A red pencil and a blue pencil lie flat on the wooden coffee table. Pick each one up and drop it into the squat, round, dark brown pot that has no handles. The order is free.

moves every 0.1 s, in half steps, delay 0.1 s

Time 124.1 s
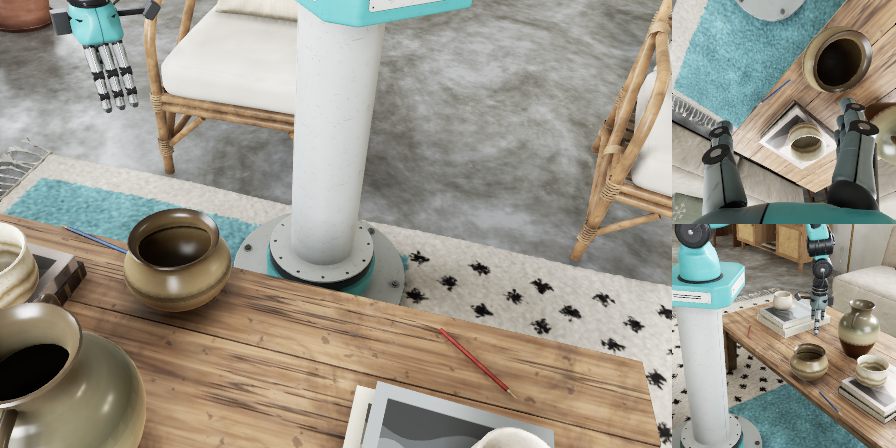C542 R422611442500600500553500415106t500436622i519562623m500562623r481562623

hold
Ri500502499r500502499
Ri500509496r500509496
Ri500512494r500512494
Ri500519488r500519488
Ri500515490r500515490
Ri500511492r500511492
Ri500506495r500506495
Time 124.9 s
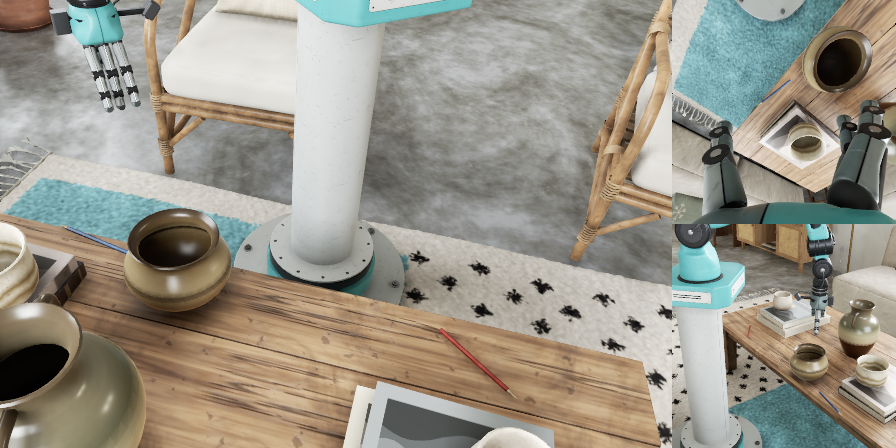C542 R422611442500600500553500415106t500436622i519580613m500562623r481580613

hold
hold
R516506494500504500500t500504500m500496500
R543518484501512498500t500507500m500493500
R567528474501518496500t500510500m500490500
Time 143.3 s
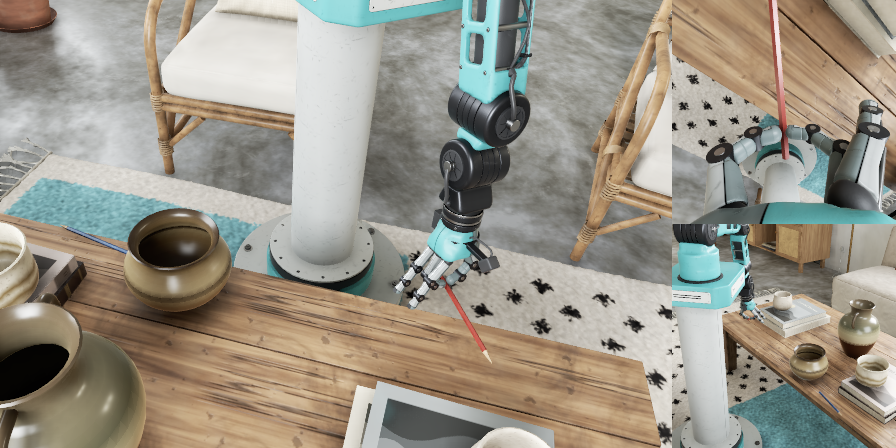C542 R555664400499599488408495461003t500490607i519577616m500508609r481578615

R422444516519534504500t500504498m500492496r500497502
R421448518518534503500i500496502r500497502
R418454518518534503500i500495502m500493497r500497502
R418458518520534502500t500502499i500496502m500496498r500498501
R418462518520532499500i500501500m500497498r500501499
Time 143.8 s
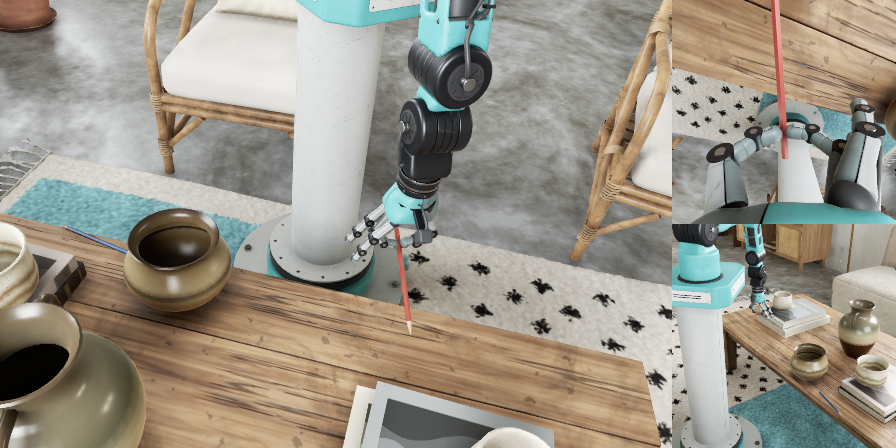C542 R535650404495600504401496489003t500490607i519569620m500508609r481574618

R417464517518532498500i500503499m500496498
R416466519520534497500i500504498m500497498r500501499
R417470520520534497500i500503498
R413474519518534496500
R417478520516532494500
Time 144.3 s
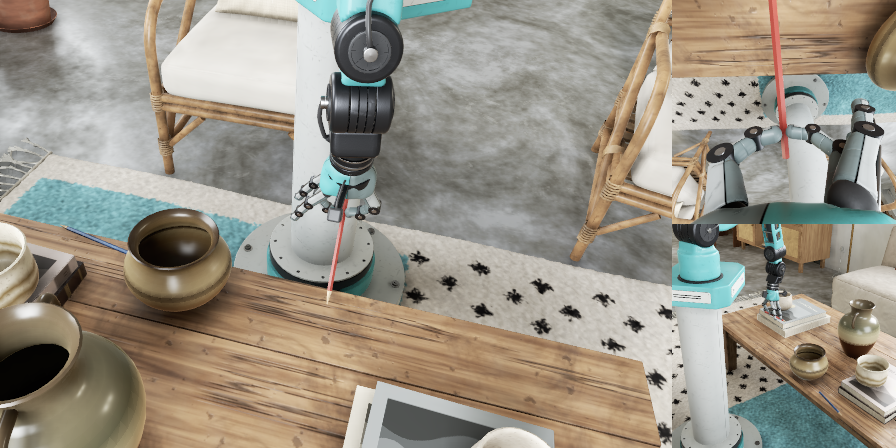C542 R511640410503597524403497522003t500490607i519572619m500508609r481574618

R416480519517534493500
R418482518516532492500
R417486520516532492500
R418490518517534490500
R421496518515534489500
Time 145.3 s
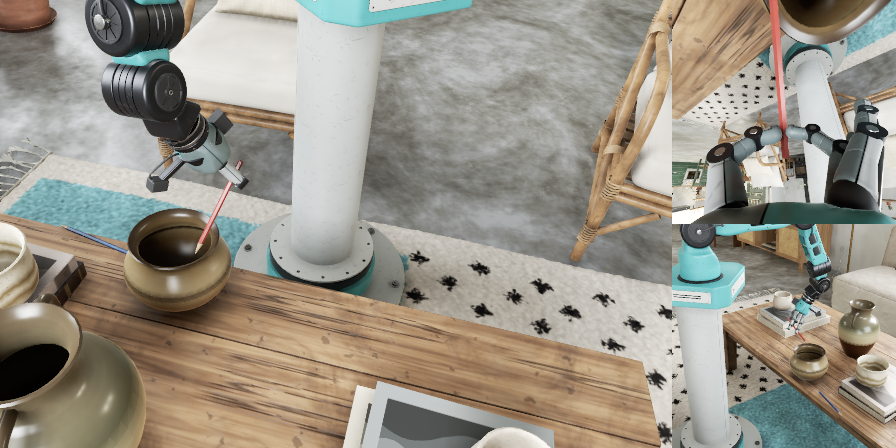C542 R468637420541583536434500575003t500490607i519573618m500508609r481574618

R446558503507522490500
R461556499505514493500
R475554497
R482552494500504500500
R487538494
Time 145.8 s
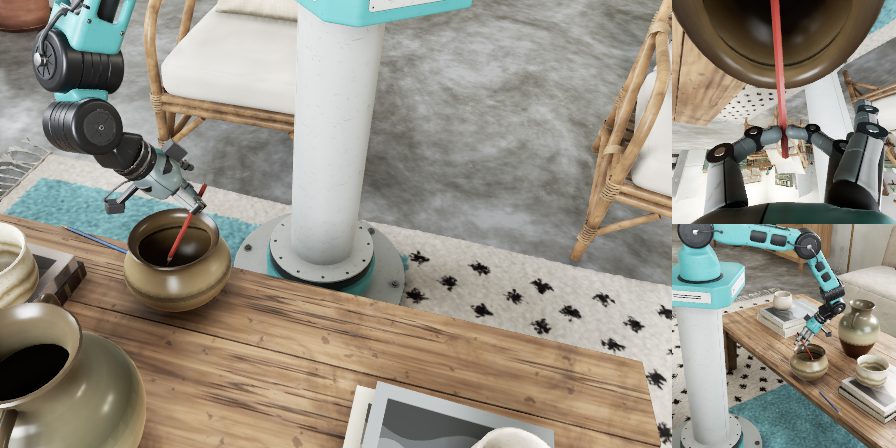C542 R456652420552579534446500584003t500490607i519573618m500508609r481574618

hold
hold
Ri500501499
R500502500t500501499m500498499
Rt500499500i500500501m500500501
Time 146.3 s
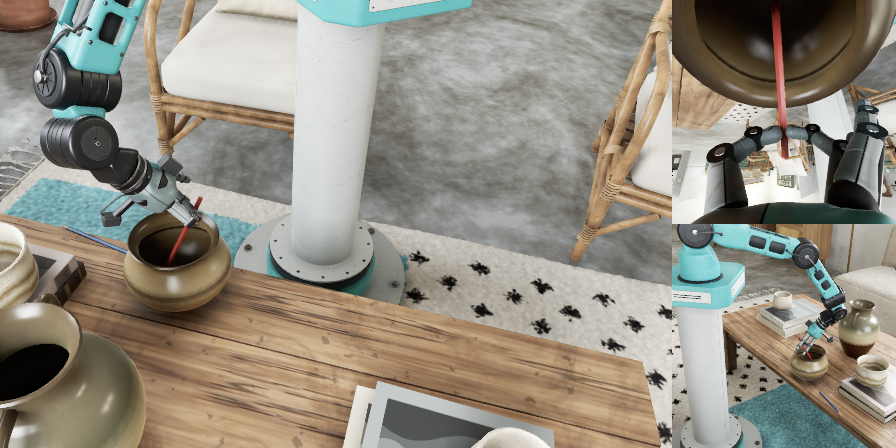C542 R455655420552579533447500585003t500490607i519573618m500508609r481574618

Rm500501500
Rt500499500i500499501
R500498500t500498500i500501499m500502499
R500496500t500495501i500506495m500505500r500506496
Rt500494501m500507500r500509494
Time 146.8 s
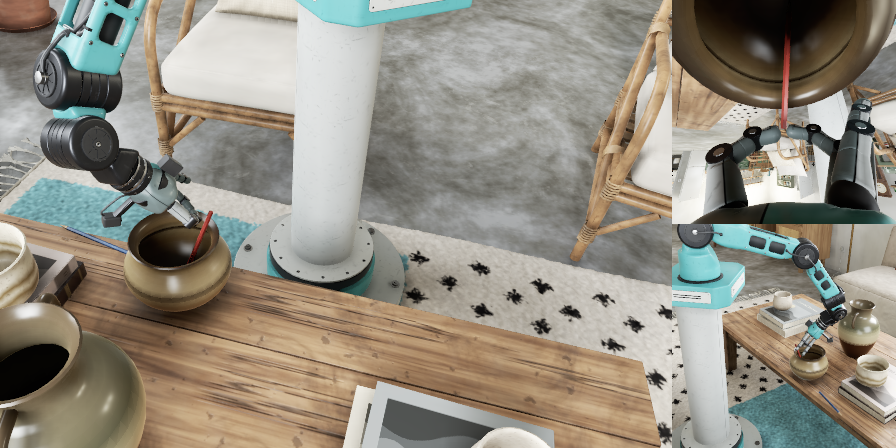C542 R455655420552579533447500585006t500489607i519572619m500510609r481574617

Ri500508494r500509493
Ri500511492r500507495
Ri500511491
R500498500r500503497
R492490504497508505500
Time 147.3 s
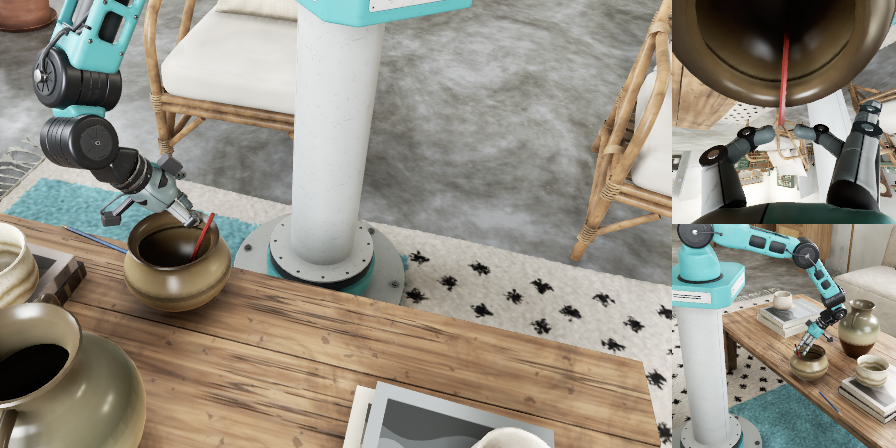C542 R455655420552579533447500585018t500484607i519582612m500516609r481584610

R480480508493516510500i500503497
R466480513492522514500i500503497r500501499
R457488519492526519500
R451498521491526520500
R448506522492528521500
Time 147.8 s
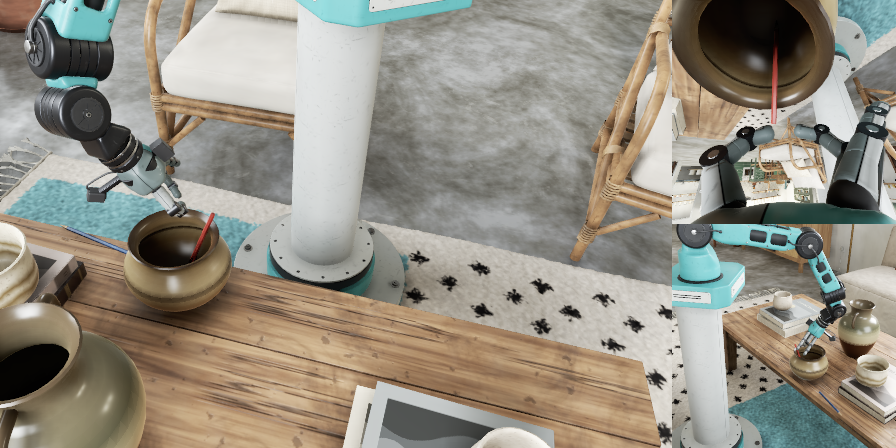C542 R447652423546587518463500593018t500483608i519583611m500516609r481586609

R445516522494528523500
R443522521494528523500
R442528523497528522500
R444532524498528523500
R445538522498528523500
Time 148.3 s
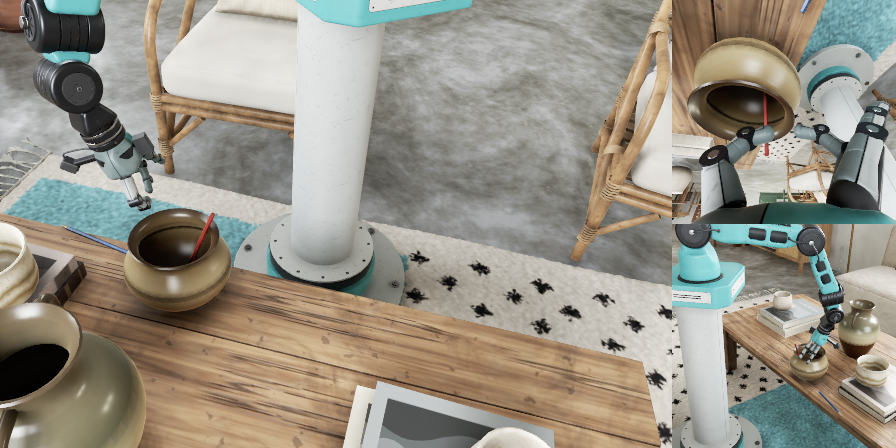C542 R432657429531595504488500599018t500483608i519583611m500516609r481586609

R446540521498528523500
R447542519501528523500
R450546518501528523500
R454548516503528524500
R458548517505528523500
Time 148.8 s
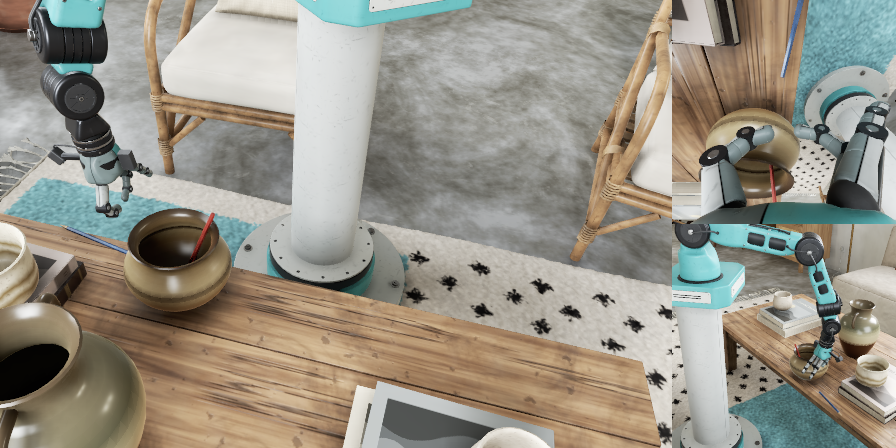C542 R417669434510599498515500599018t500483608i519583611m500516609r481586609

R466548513505528523500
R473548510505526521500
R484540506504522518500
R490530503505518513500
R497516500504510508500
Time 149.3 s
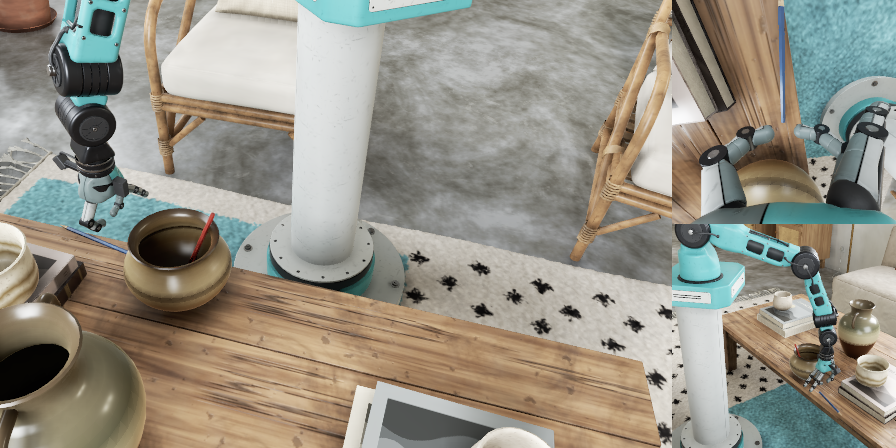C542 R410680437493600502536500593018t500483608i519583611m500516609r481586609

R500506500
hold
hold
R500524500
R498550499
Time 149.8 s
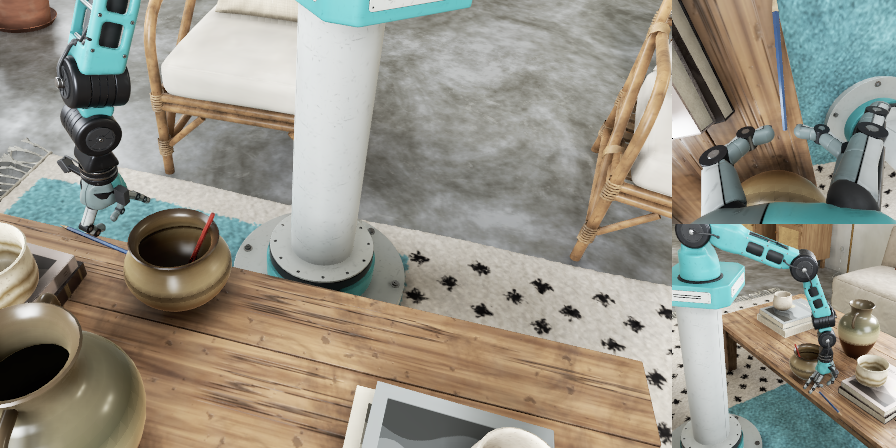C542 R409683437490599505540500592018t500483608i519583611m500516609r481586609

R500558500
R500554500499500502500
R500540500
R500526500
R500520500
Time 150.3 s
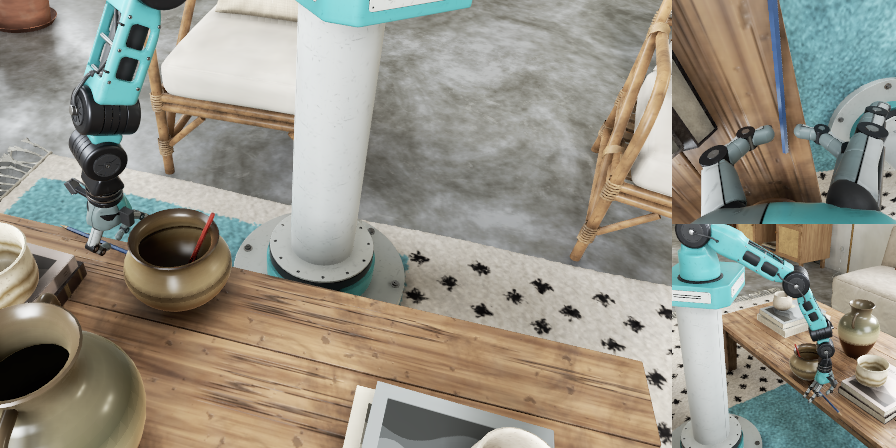C542 R409696437490599504540500592018t500483608i519583611m500516609r481586609

R500518500
R500512500
R502508501
hold
Rt500501500i500502498m500497500r500499501
Rt500503499i500499500m500494498r500496504
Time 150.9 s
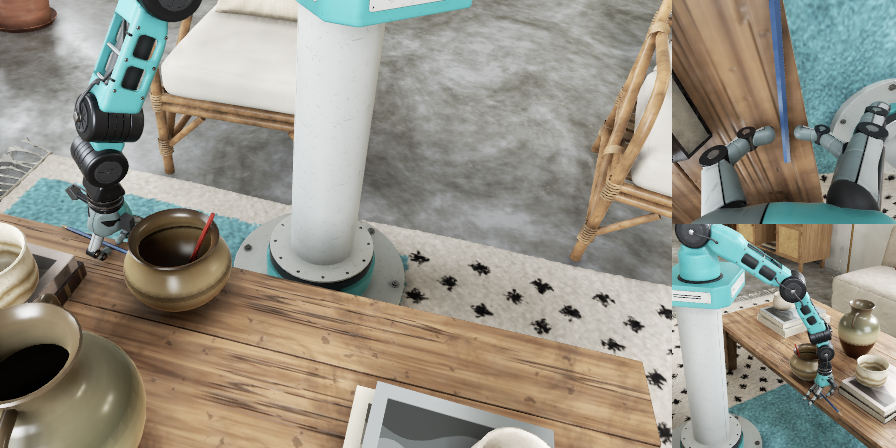C542 R409698437489599504540500592017t500484606i519583611m500516607r481586609

Rt500504499i500496503m500493498r500495504
R505506503i500495503m500494498r500495504
Rt500503500i500497502m500496499r500495504
Rt500503501i500499501m500497500r500495504
Rt500503501m500497500r500494504
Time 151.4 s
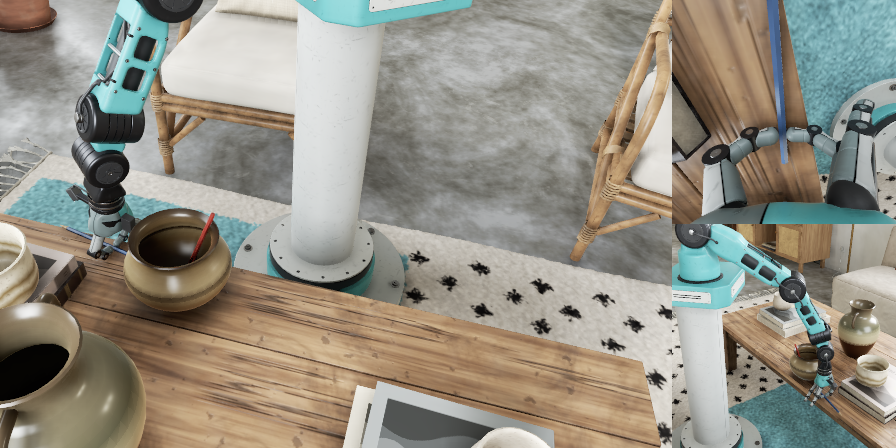C542 R409699437489599504540501592006t500488604i519574618m500508605r481580614

Rt500503501i500501499m500497500r500494504
R502504504t500503500m500496499r500495503
Rt500504500r500495503
Ri500497502m500496499
R502502504i500496502r500496502
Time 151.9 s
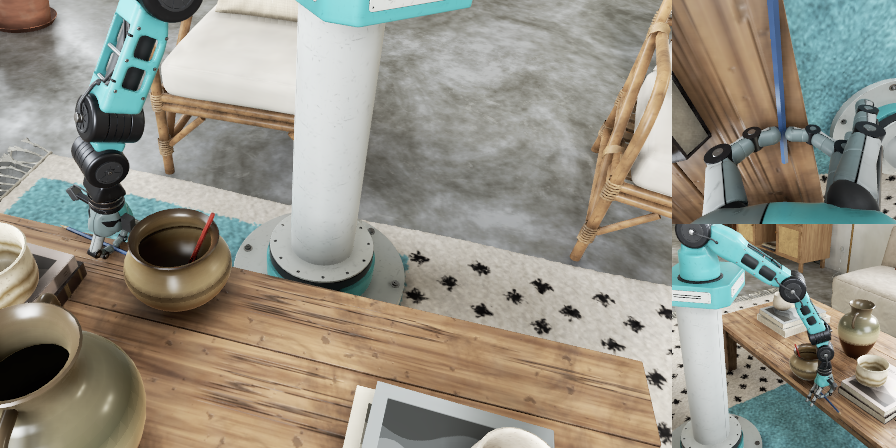C542 R409699437489599504540501592004t500489605i519575617m500508606r481572619

R502496504m500495499
R503490502m500495498r500498501
R500484500t500504499i500497501m500494497r500497501
R500482500t500503499i500496502m500496498
R500472500t500501500i500498501m500498499r500499500
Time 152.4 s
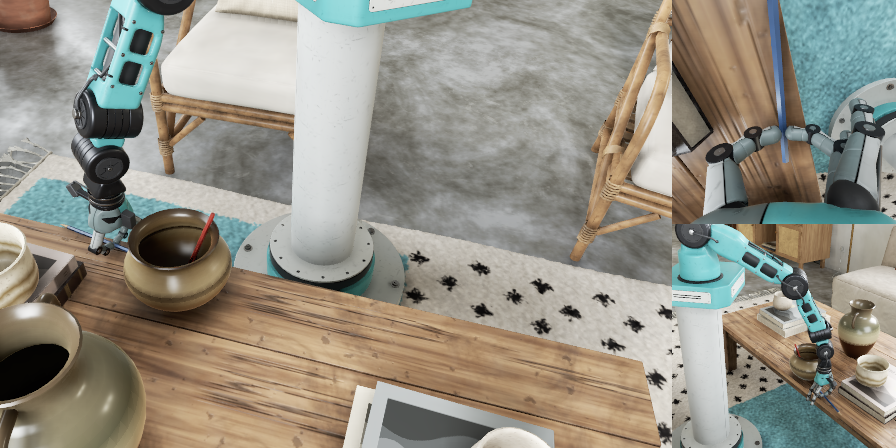C542 R410696437490599504540500592003t500490606i519569620m500508607r481567621

R500462500i500502499r500504498
R500456500i500504498r500505497
R500456500i500505497r500505497
R500472500
hold
